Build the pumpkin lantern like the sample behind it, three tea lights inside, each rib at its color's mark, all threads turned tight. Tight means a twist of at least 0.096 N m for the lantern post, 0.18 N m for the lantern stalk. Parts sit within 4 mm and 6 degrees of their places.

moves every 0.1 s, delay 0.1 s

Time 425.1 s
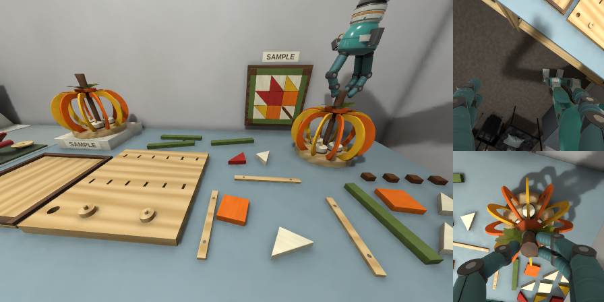C528 R582510361500600499594500535023t500480645i512519646m488520646e616453296 L398478229500600500590500543126t500575645i512426647m488426647e385437158 E475529

R500500500500457500500t500499501
R501501500500456500500t500499501
R501501499499456500500
R500500499499456500500t500499500e500498499
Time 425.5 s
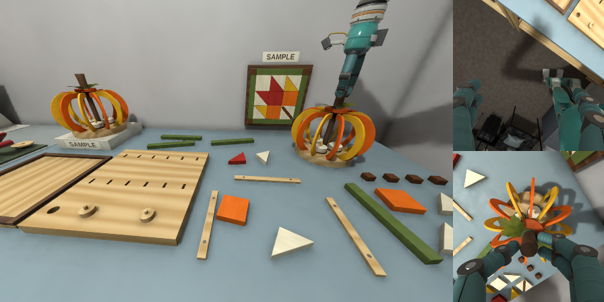C528 R582510361500600499553501585025t500478645i512521646m488521646e616453296 L398478229500600499590500543126t500575645i512426647m488426647e385437158 E475529

R500500500500457500500
R501499500500457501500
R501501500499457500500
R501500500500457500500
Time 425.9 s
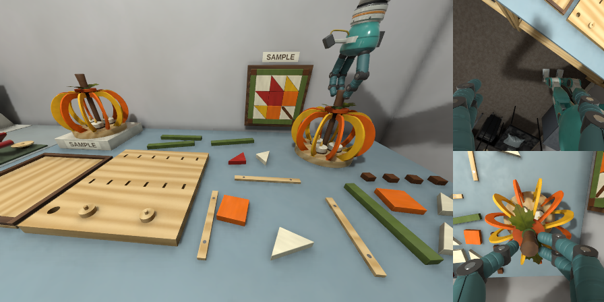C528 R583510361501600499491501600026t500478645i512521646m488521646e616453296 L398478229500600499590500543126t500575645i512426647m488426647e385437158 E475529

R500500500500457500500
R501500500500456500500
R500500501499456500500
R501500501499457500500e499498500
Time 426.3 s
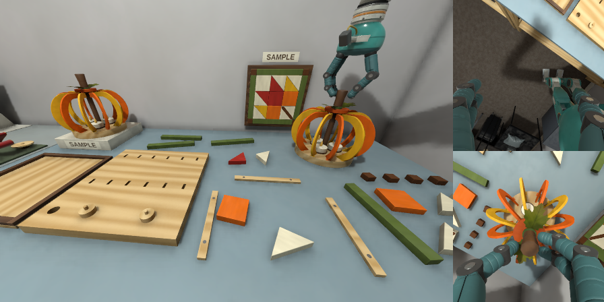C528 R583510361501600500432501573026t500478645i512521646m488521646e616454296 L398478229500600499590500543126t500575645i512426647m488426647e385437158 E475529

R500500501500457500500
R500500501500457500500
R500501500499456500500
R500500500500457500500
